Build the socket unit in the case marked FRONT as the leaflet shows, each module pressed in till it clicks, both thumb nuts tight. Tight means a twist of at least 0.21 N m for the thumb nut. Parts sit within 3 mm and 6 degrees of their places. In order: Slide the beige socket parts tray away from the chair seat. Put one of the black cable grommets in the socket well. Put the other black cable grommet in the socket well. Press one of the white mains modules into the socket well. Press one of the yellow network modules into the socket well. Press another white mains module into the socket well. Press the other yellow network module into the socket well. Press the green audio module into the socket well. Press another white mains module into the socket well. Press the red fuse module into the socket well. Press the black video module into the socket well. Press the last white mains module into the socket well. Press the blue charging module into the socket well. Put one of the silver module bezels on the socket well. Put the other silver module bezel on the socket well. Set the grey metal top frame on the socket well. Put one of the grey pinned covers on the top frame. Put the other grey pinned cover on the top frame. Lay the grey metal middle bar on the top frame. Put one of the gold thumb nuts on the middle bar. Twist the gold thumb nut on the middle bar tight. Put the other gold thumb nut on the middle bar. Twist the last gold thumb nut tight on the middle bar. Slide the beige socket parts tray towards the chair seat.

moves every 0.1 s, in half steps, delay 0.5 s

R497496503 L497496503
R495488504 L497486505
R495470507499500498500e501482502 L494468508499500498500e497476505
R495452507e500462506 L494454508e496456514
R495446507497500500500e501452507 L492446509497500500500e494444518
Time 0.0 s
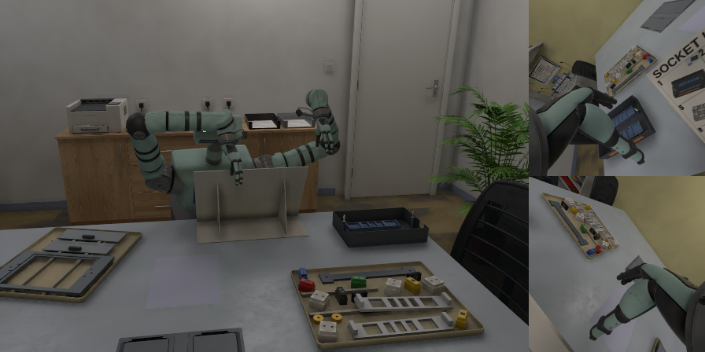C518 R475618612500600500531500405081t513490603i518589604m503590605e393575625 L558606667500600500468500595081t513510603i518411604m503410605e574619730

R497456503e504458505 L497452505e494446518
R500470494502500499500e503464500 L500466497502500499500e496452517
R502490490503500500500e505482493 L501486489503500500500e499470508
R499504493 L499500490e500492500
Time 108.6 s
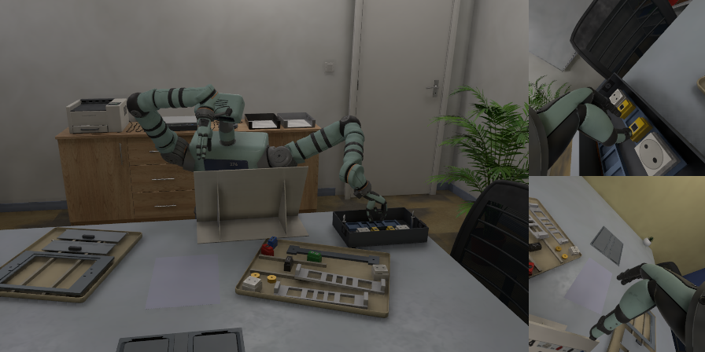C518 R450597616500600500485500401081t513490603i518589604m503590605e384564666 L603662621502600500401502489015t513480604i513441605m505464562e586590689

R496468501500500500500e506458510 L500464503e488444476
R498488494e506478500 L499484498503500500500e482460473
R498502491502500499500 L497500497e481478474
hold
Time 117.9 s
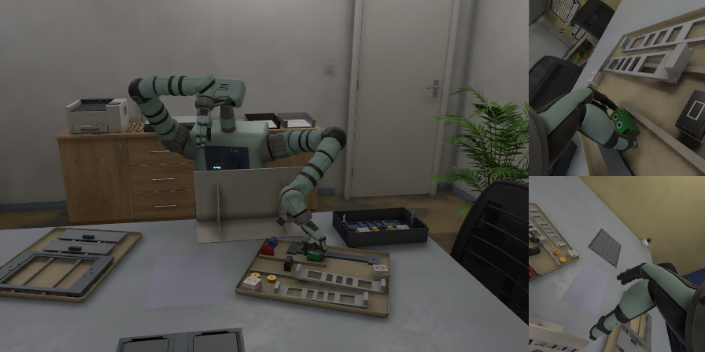C518 R450588616500600500485500401081t513490603i518589604m503590605e385551671 L542676579500600500415500553035t513494605i513428605m505464562e563590639

Lt499497500i500505500
Lt500494499i501507499
Lt501478496i502521495m500500498
Lt503464489i505534487m500500497
L498492504t503461487i505536484
L497466503t504459485i507539482m500500497
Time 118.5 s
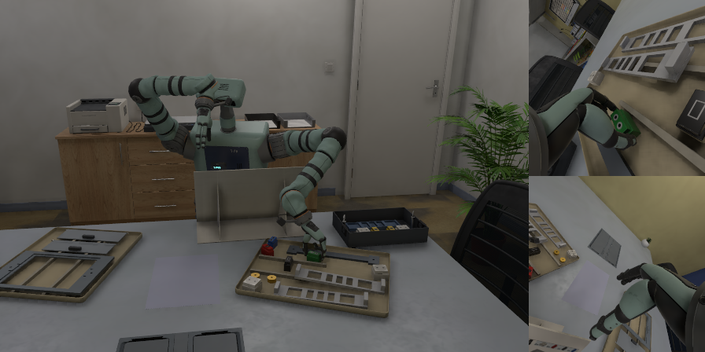C518 R450588616500600500485500401081t513490603i518589604m503590605e385551671 L542676579500600500415500553029t513491605i513435605m505464562e563591639

L498436501m500500497
L504406505t503460485
L513392512500502500500m500500497
L543414532500516500500
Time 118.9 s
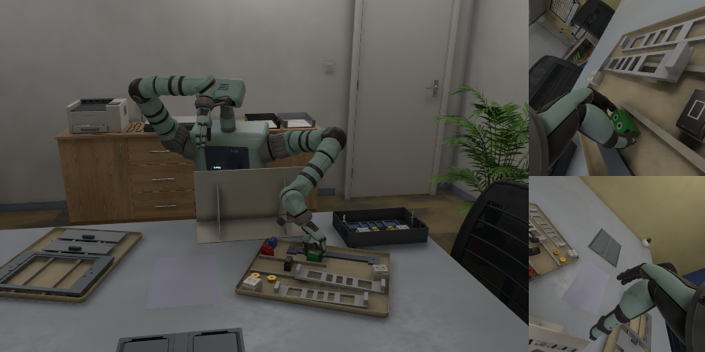C518 R450588616500600500485500401081t513490603i518589604m503590605e385551671 L542676579500600500415500553026t513489605i512437605m505464561e563591639

L574448550502530499500
L593476560502536499500m500500498
L599492563500536500500
L600496565500536500500
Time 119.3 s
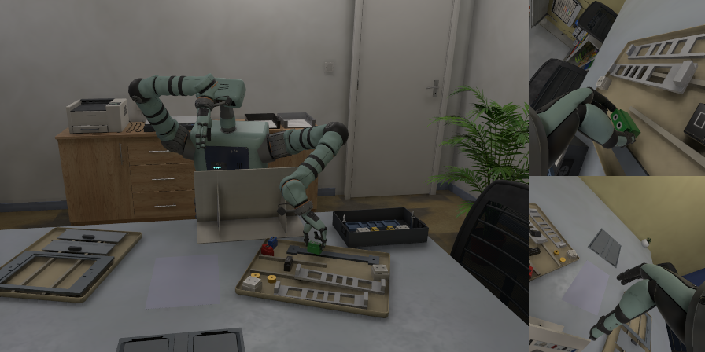C518 R450588616500600500485500401081t513490603i518589604m503590605e385551671 L542664580500600500415500553025t514488605i512437605m505464557e566585644

L598496566500538500500
L597496564500538500500m500499499e533554625
L598496566500536497500e518558616
L598498566502536499500e506552605
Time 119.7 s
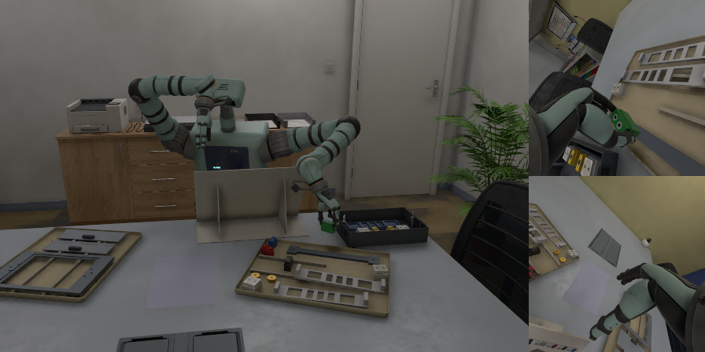C518 R450588616500600500485500401081t513490603i518589604m503590605e385551671 L556652589500600500426500568025t514488605i512437605m505464555e582586663

L600498565500538500500e496534588
L597500564500540500500e492514567
L592508561500540497500e491496545
L565538542500526497500e495478515
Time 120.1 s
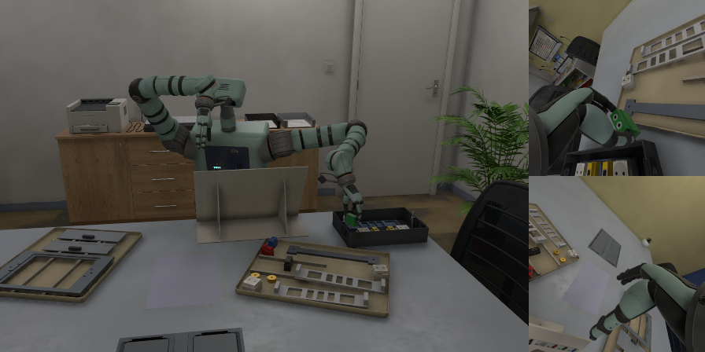C518 R450588616500600500485500401081t513490603i518589604m503590605e385551671 L579652602499600500448500586025t514488605i512437605m505463554e594597693

L535566523e499472490
L513564510e502474480
L502546506e502478477
L498532504e502484480
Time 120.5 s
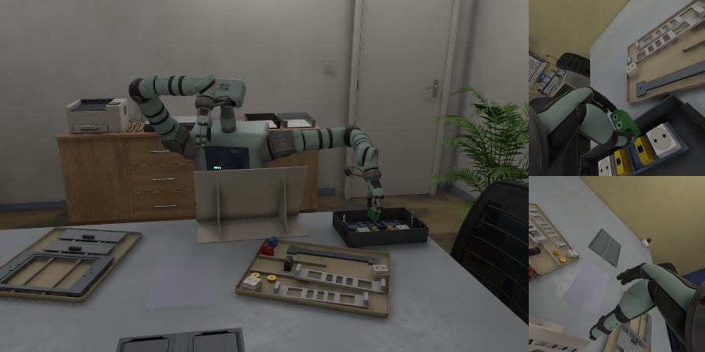C518 R450588616500600500485500401081t513490603i518589604m503590605e385551671 L601652616499600500475500597025t514488605i512437605m505463553e593605713

L497522503e503490482
L497510503e502496487
Le501498492
hold
